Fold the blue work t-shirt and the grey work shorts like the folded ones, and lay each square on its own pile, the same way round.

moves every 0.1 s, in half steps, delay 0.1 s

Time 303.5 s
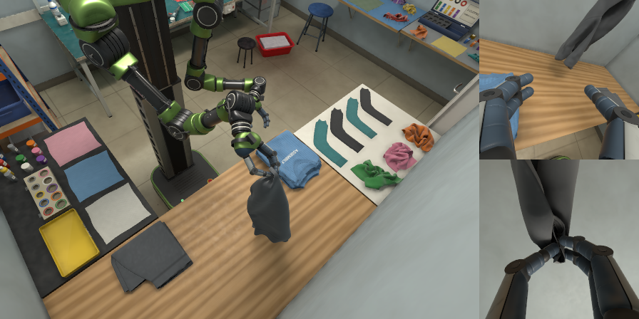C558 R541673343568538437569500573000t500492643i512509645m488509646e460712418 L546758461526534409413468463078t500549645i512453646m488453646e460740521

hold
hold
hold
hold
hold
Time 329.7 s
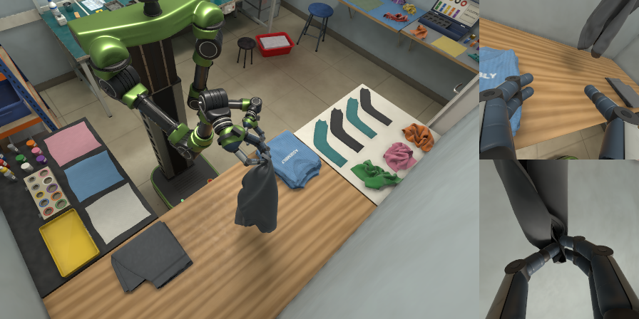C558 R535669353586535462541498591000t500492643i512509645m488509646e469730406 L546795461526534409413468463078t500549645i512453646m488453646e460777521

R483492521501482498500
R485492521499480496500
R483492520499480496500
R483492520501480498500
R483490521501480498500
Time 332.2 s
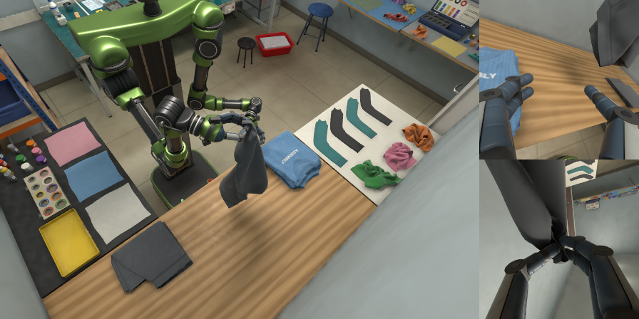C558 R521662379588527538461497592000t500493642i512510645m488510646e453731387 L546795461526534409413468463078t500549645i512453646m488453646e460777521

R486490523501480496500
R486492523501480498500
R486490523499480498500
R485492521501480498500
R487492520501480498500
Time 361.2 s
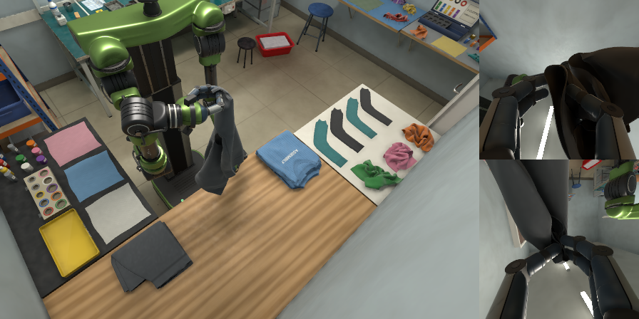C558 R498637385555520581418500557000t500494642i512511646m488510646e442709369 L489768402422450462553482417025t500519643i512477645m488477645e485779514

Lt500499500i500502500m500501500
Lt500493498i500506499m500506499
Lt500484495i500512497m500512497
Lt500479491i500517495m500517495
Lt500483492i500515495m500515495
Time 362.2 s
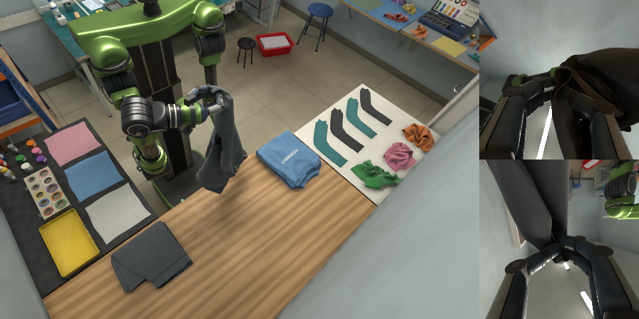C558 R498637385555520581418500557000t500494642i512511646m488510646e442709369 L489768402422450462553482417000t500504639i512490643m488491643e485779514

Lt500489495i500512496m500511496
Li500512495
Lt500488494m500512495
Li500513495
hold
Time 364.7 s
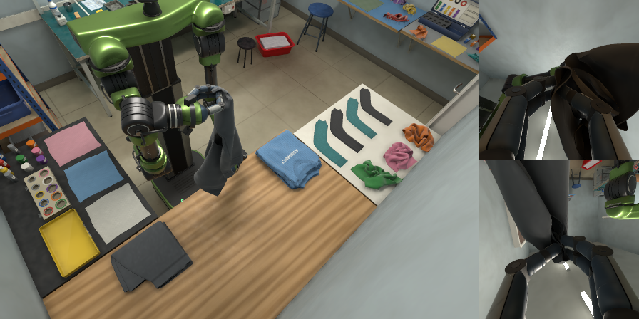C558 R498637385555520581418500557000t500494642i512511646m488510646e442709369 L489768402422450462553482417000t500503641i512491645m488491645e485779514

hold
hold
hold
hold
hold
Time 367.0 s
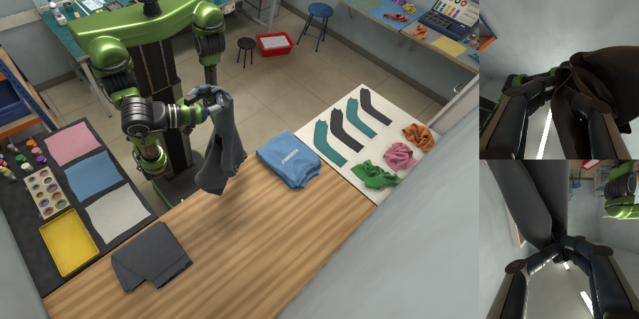C558 R498637385555520581418500557000t500494642i512511646m488510646e442709369 L489768402422450462553482417000t500503641i512491645m488491645e485779514

hold
hold
hold
hold
hold
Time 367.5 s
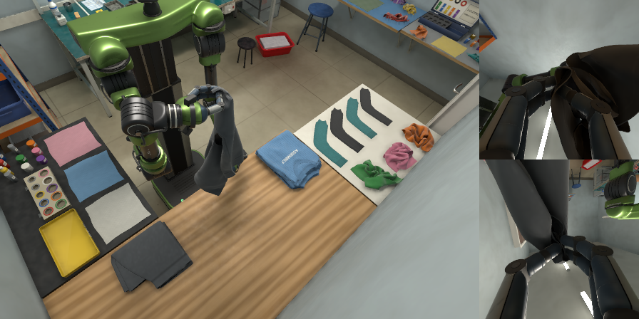C558 R498637385555520581418500557000t500494642i512511646m488510646e442709369 L489768402422450462553482417000t500503641i512491645m488491645e485779514

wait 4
R499498502 L501498502499498498500
R498500501498502501500 L501496504
R498502499 L503494503497496497500
R498504499 L505494505496494495500
R497506497499502498500 L507492504496494493500
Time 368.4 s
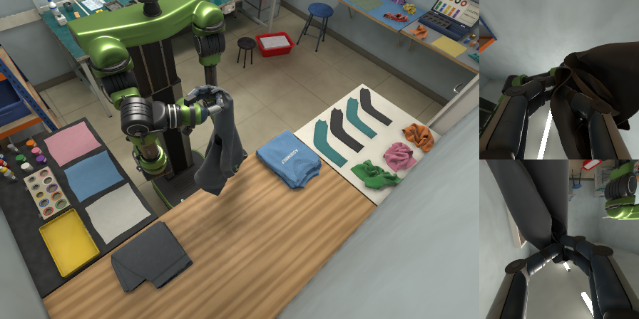C558 R498637384556521580418500557000t500494642i512511646m488510646e442709369 L490768403422451461553481418000t500503641i512491645m488491645e485780514

R496508495 L507492504496492493500
R496510493498504499500 L509490504496492493500
R495512491 L512488505495490491500
R495512491498504501500 L514486506493488490500
R495514489498504501500 L514484506492486488500
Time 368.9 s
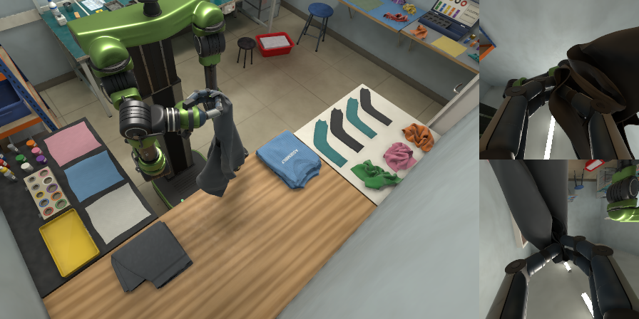C558 R497640382558522579419501559000t500494642i512511646m488510646e440711368 L492766403422454458557476421000t500503641i512490645m488491645e484780515

R494516487498506501500 L516484506492486486500
R494520485496506501500 L518480505492484486500
R491522484496506499500 L521480507491484484500
R491524482496506499500 L521478509491482484500
R491524482496508499500 L523476508491480482500
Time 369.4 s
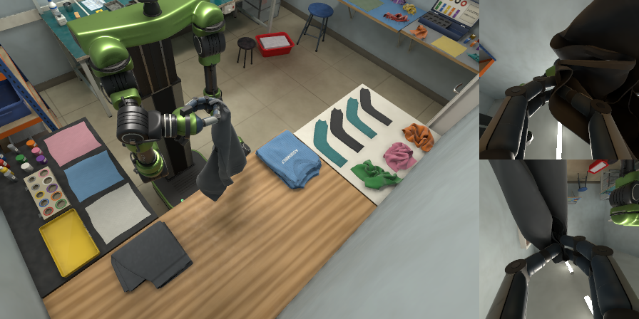C558 R496644379560524576421502562000t500494642i512511646m488510646e438714368 L495763403423459452562465430000t500503641i512490645m488491645e484780517

R492526479496508501500 L524476510490478480500
R492528479496508501500 L526474509490478478500
R490530478496508501500 L528472511490476478500
R489532476496510501500 L532468512489474476500
R488534474496510501500 L532466512488474474500
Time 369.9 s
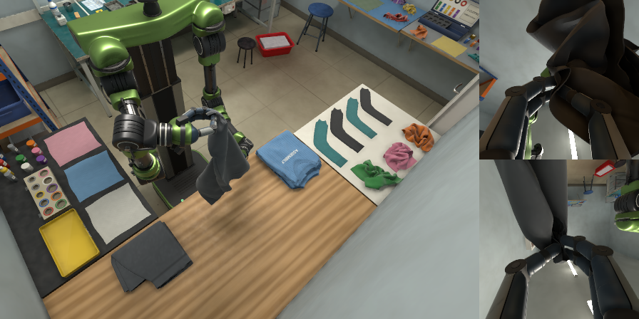C558 R495650374565526572425503566000t500494642i512511646m488510646e435718368 L501758404425467443566451443000t500503641i512490645m488491645e483780519

R488536474496510501500 L533464513488474472500
R488536474496510501500 L533464513488472472500
R488536472496510501500 L533464513488472472500
R488536472496512501500 L533464513488472472500
R488536474496512501500 L533462513490472472500
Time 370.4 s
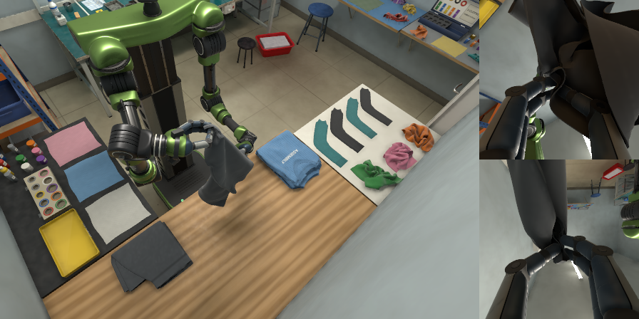C558 R493658367570528566430505572000t500494642i512511646m488510646e430724369 L508751406432476430564434461000t500503641i512490645m488491645e481780520

R490538474498512501500 L532462516490472472500
R490538474498512501500 L532460516490474472500
R491538476498512501500 L531460514490474472500
R493536475498512501500 L529460515490474472500
R493536477500512500500 L529460513490474472500
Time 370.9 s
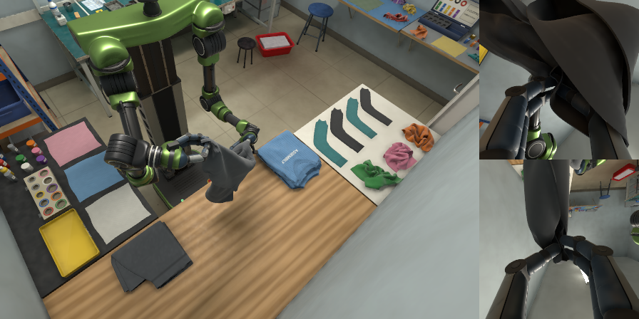C558 R491667361575530559437506577000t500494642i512510646m488510646e426731371 L516744408443483420555419478000t500503641i512490645m488491645e481780521

R493536477500512500500 L527460513492476471500
R493538477500512500500 L526460511492476471500
R495538476500512500500 L524460512491478469500
R497538476502514499500 L524460512491478469500
R500538477502514499500 L522462510493480469500
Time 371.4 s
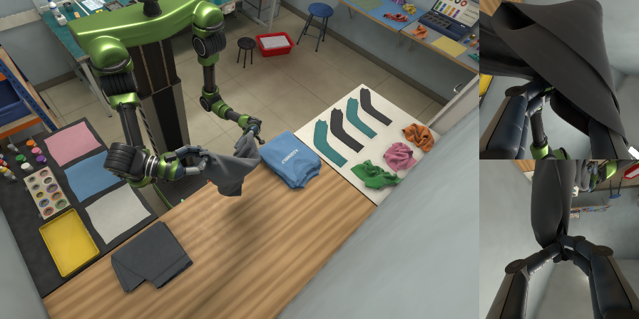C558 R490675355580530552444505583000t500494642i512510646m488510646e423737374 L522736410456488411538408493000t500503641i512490645m488491645e481780521

R500538477504514499500 L521462509493480469500
R502538477504514499500 L521462509493480469500
R502540477504514499500 L519462507493482469500
R504540478504516499500 L516462506495482468500
R504542478504516499500 L515462502495484468500
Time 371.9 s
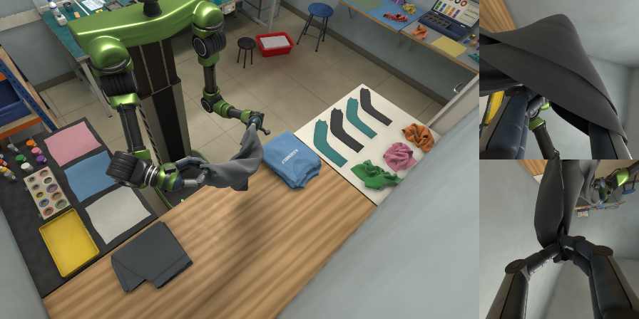C558 R490684349585528544453503588000t500494642i512510646m488510646e421744379 L527728411467493406517401502000t500503641i512490645m488491645e483780519

R507542479506516498500 L515464500497484468500
R509542479506516498500 L514466498497486468500
R510542478506516498500 L513466496497486468500
R511544480506516498500 L512468492497488468500
R511544480506516498500 L510468491498490465500
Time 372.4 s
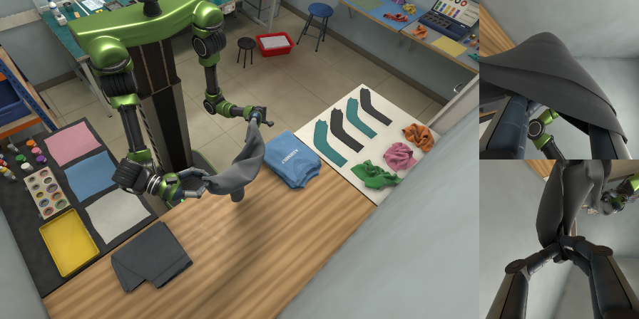C558 R492693343590526535464500593000t500494642i512510646m488510646e419751384 L530721410477497403492400505000t500503641i512490645m488491645e487779515

R513548482508518498500 L509468487500490465500
R514548484508518498500 L508470485500490465500
R516550483508518498500 L510472483501490466500
R514550484508518498500 L509472481503492466500
R516552485508518498500 L509472479505494465500
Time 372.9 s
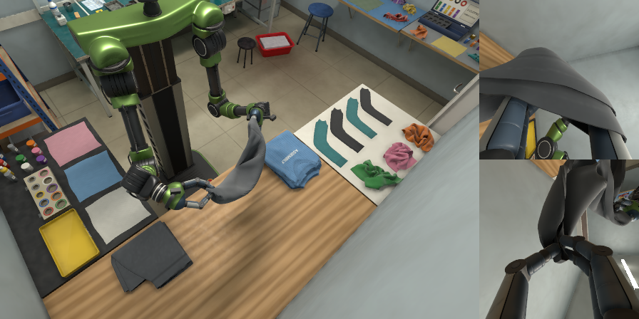C558 R495704338594523525475495597000t500494642i512510646m488509646e419757392 L533715407484501401467406504000t500503641i512490645m488492645e494778509

R517552487508518498500 L508474477505494465500
R516554489506518498500 L510474476505494465500
R516556489506518498500 L509476474505494465500
R514558492506518498500 L511474472507494467500
R517558493506518498500 L513476471509494466500
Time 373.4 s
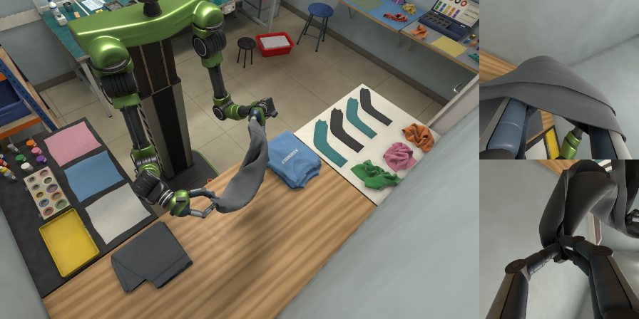C558 R498715334597520514488491599000t500494642i512510646m488509646e418764400 L535710401490507401444417499000t500503641i512490645m488492645e502776502

R515558496503518497500 L512474470509494466500
R516560499503518497500 L514474469509494466500
R513562502502516499500 L513472467512494468500
R514562504502516499500 L516472468512494468500
R512562507502516499500 L518472468514492469500
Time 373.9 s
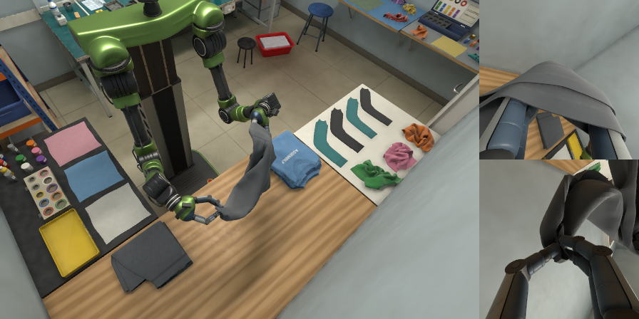C558 R502728332598519502500487599000t500494642i512509646m488509646e417769410 L538705394497516401426433492000t500503641i512490645m488492645e510771492

R513562511501516498500 L520470467514492469500
R512562513499514498500 L520468467514492469500
R511562518498512501500 L520466469515492471500
R510562520496512501500 L521464471515490471500
R509560523496510501500 L521462473515490473500
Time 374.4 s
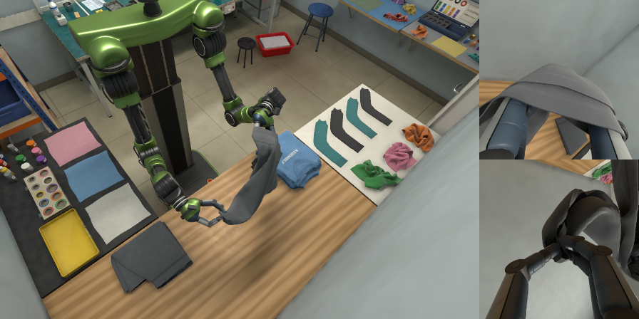C558 R505742334598518492511487599000t500494642i512509646m488509645e414774420 L543700386507525403413453482000t500503641i512490645m488492645e518763481

R507558525496510499500 L522462475516488475500
R506554527496508499500 L523460477514488475500
R506550529496506499500 L521460479512488478500
R504546530494506500500 L520460482513488480500
R504544530 L519460486513488482500
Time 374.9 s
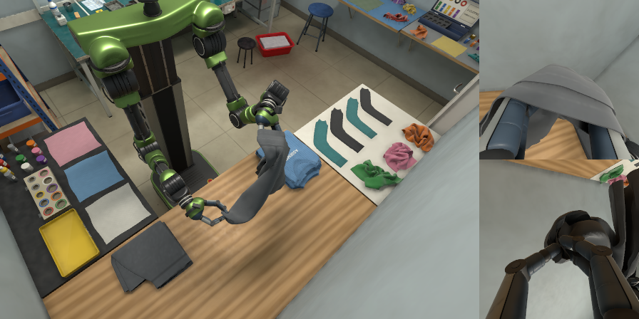C558 R507755338597518485517490598000t500494642i512509646m488509645e410777430 L548692380520532408408473471000t500503641i512490645m488492645e524753470

R502540530494504502500 L518462489512490484500
R502526522 L511474495507492490500
L504484499
hold
hold
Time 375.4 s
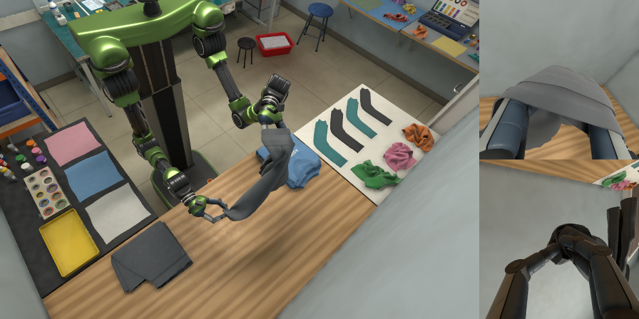C558 R508762343597518481520493598000t500494642i512509645m488509645e407778436 L552686377529536412408484463000t500503641i512490645m488492645e527745464

hold
hold
hold
R499510511498500499500 L504486501503496495500
R500520521496500499500 L510476497506494492500
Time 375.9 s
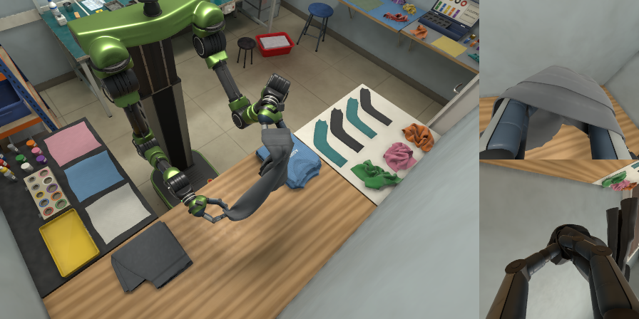C558 R508762343597518482520493598000t500494642i512509645m488509645e407778436 L552686377530536412409484463000t500503641i512490645m488492645e527745464

R500530529 L512468497509492489500
R500528529494500502500 L512466497509490489500
R499526527 L510468499507490490500
R499524527494498502500 L508468500507490490500
R500520523 L509472502506492492500
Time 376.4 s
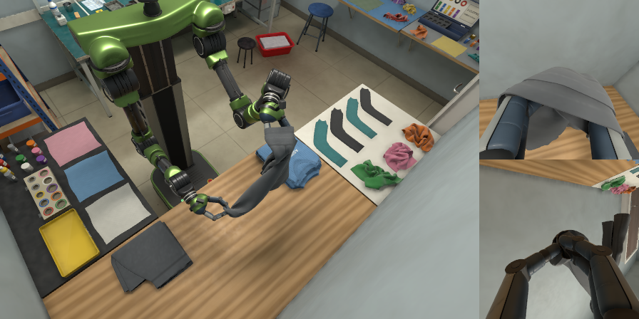C558 R509768348597518481520496598000t500494642i512509645m488509645e405779440 L554681376537539416410492457000t500503641i512491645m488492644e528739459

R500518523496498499500 L507474502507494494500
R499514519 L507478502505494495500
R499512517 L505480503503494495500
R500508515498500501500 L503482503
R499508513496500501500 L501486504501496498500
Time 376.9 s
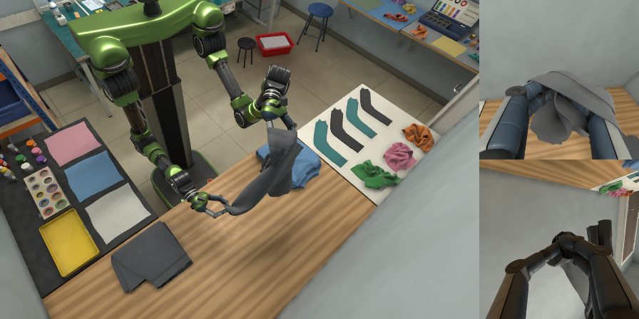C558 R509772352597517482519499598000t500494642i512509645m488509645e402780443 L556676376543540419412498452000t500503641i512491645m488492644e529734455

L499490502
R498502507 L499494502501498498500
hold
hold
hold
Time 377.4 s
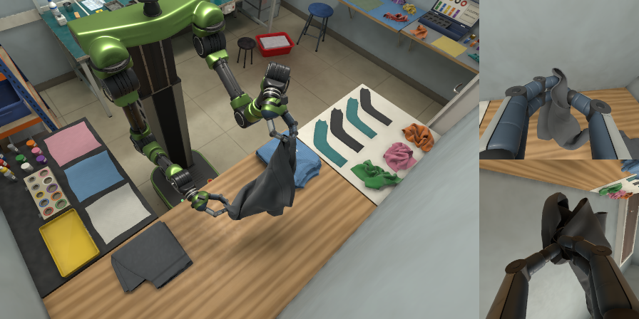C558 R509773354597518481519500598000t500494642i512508645m488509645e401780445 L557674376545540420413500451000t500503641i512491645m488492645e529732454

hold
hold
hold
hold
hold
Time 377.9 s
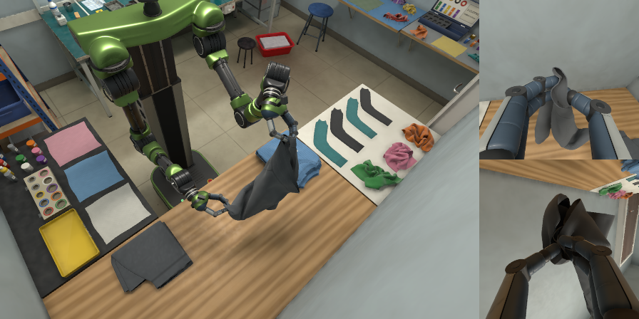C558 R509773354597517481519500598000t500494642i512508645m488509645e401780445 L557674376545540420413500451000t500503641i512491645m488492645e529732454

hold
hold
hold
hold
hold
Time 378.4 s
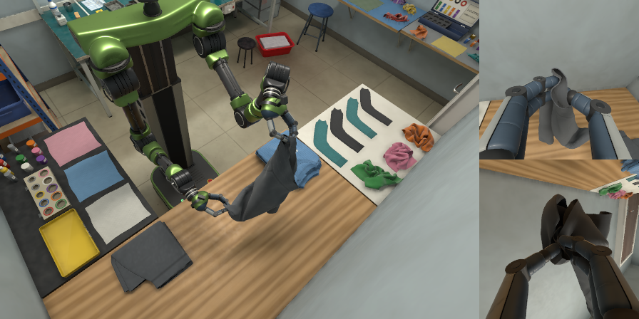C558 R509773354597517481519500598000t500494642i512508645m488509645e401780445 L557674376545540420413500451000t500503641i512491645m488492645e529732454

hold
hold
hold
Rt500514493i500487494m500486494
Rt500506498i500494497m500493497
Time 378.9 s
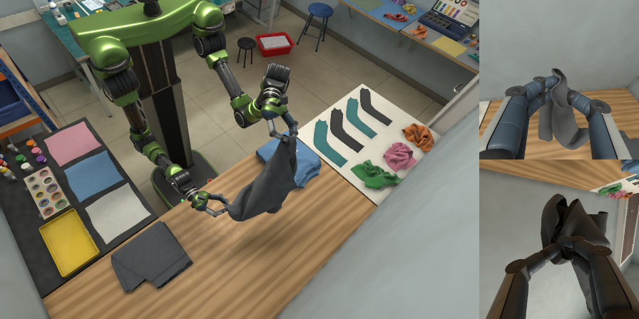C558 R509773354597517481519500598000t500494642i512508645m488509645e401780445 L557674376545540420413500451000t500503641i512491645m488492645e529732454

Rt500493502i500504500m500504500
Rt500489503i500507501m500507501
Rt500489503i500508501m500507501
Ri500505501
Rt500494501i500506501m500506501
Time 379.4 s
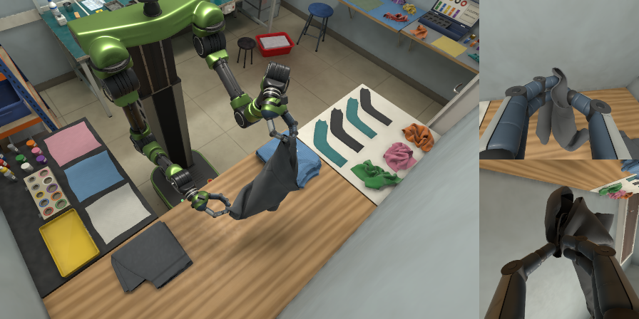C558 R509773354597517481519500598013t500484645i512514646m488514646e401780445 L557674376545540420413500451000t500503641i512491645m488492645e529732454

hold
Ri500503500m500503500
hold
Rt500496500i500504500m500504500
Ri500504500
